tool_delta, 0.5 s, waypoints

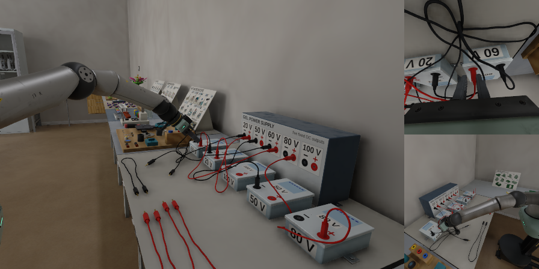R -17 289 1030, 66 70 28, -35 -4 93, 19. Base. Camera 375, 1 25 97, 100 -3 0

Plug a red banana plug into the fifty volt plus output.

R520386448499541552500 B500500500
